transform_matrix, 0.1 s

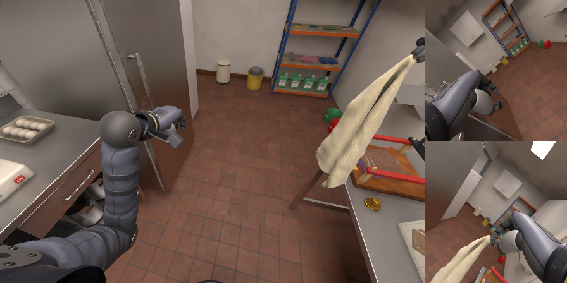R 553 -276 582, 47 16 -87, 82 28 50, 0, tips 16 40 124, 17 55 125, 7 45 63, -10 43 56, -22 41 51. L 494 216 328, 36 -4 -93, -92 12 -36, 8, tips 15 -31 125, 15 -63 125, 7 -43 74, -10 -40 66, -21 -39 60. Base. Head 14 45. Camera 128 20 689, 69 17 -71, 24 -97 0
right matrix: -0.318 0.821 0.474 0.553 0.948 0.276 0.156 -0.276 -0.003 0.500 -0.866 0.582; gripper: 0.000; thumb: 0.016 0.040 0.124; index: 0.017 0.055 0.125; middle: 0.007 0.045 0.063; ring: -0.010 0.043 0.056; little: -0.022 0.041 0.051
left matrix: -0.127 -0.923 0.362 0.494 -0.992 0.120 -0.042 0.216 -0.005 -0.364 -0.931 0.328; gripper: 0.008; thumb: 0.015 -0.031 0.125; index: 0.015 -0.063 0.125; middle: 0.007 -0.043 0.074; ring: -0.010 -0.040 0.066; little: -0.021 -0.039 0.060
base: 0.000 0.000 0.000
head: 0.244 0.784

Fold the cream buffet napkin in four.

right matrix: -0.318 0.821 0.474 0.554 0.948 0.276 0.157 -0.276 -0.002 0.499 -0.867 0.581; thumb: 0.017 0.053 0.119; index: 0.019 0.042 0.119; middle: 0.006 0.045 0.063; little: -0.022 0.041 0.052
left matrix: -0.127 -0.923 0.363 0.495 -0.992 0.120 -0.042 0.216 -0.005 -0.366 -0.931 0.327; thumb: 0.015 -0.030 0.125; index: 0.015 -0.064 0.126; ring: -0.010 -0.041 0.066
base: 0.058 0.000 0.000
